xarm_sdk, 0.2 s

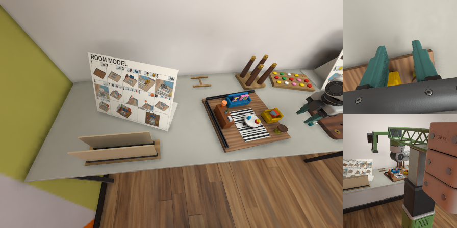R 762 -434 101, 1 -15 -99, -100 -8 0, 38. Base. Head -3 57. Camera 512 191 561, 54 -3 -84, -5 -100 0
arm.set_servo_cartesian([761.8, -433.9, 101.2, -179.9, -8.5, -85.6])
arm.set_gripper_position(345)
base.move(0.0, 0.0, 0.0)
head.move(-3.0, 57.3)

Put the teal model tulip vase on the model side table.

arm.set_servo_cartesian([761.3, -482.7, 85.8, -180.1, -9.9, -83.0])
base.move(-0.1, 0.2, 0.0)
